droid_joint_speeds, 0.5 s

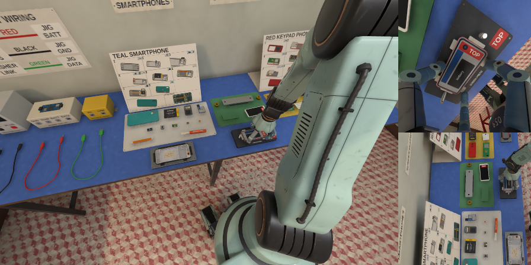R joints 37 21 129 16 22 140, 283 -227 855, 3 0 -100, -98 19 -3, 85, tips 0 -48 146, 45 25 146, -44 25 147. Torso joints 256. Camera 37 183 1490, 49 -21 -85, -39 -92 0

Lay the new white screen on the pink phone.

[0.01, -0.06, -0.13, 0.10, -0.22, -0.14, 0.43, 0.000, 0.000, 0.000, -0.002, 0.000, 0.000, 0.002, -0.002, 0.000, 0.000]
